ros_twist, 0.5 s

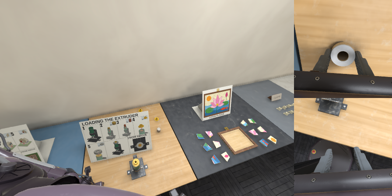R 173 -66 144, 31 36 -88, 77 -64 1, 46. L 115 298 25, 0 -1 -100, 49 -87 1, 50. Base. Head 14 45. Camera 131 21 822, 69 17 -71, 24 -97 0

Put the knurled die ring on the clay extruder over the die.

right_twist: {linear: {x: 0.000, y: 0.000, z: 0.000}, angular: {x: 0.00, y: 0.00, z: 0.00}}
right_gripper: {position: 0.046}
left_twist: {linear: {x: 0.107, y: -0.038, z: 0.130}, angular: {x: 0.01, y: 0.00, z: 1.19}}
left_gripper: {position: 0.040}
cmd_vel: {linear: {x: 0.000, y: 0.000}, angular: {z: 0.000}}
head: {pan: 0.00, tilt: 0.00}
